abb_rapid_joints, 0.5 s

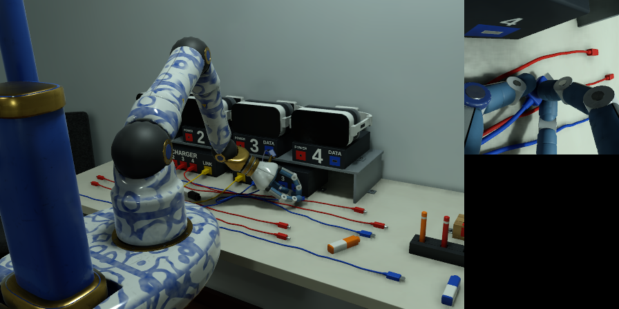R joints -22 61 -4 97 96 -50 31, 609 -22 31, 43 -70 -58, -56 -71 43, 7, tips 0 -15 147, 4 2 142, -9 13 146. Torso joints 573. Base. Camera -518 -651 612, 75 57 -33, 59 -81 -6
MoveAbsJ [-22.3,61.4,-4.2,96.9,96.3,-50.0,30.7], vmax, fine, tool0;
g_MoveTo 7.1;
Set_thumb [0.0,-14.6,146.7];
Set_index [3.9,2.5,142.1];
Set_middle [-8.6,12.7,146.4];
Set_torso [573.2];
Set_base [0.0,0.0,0.0];

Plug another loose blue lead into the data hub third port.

MoveAbsJ [-22.9,56.8,-1.4,97.8,105.6,-56.6,27.3], vmax, fine, tool0;
g_MoveTo 0.0;
Set_thumb [0.0,-7.8,143.9];
Set_index [5.7,3.7,143.1];
Set_middle [-5.6,3.8,143.4];
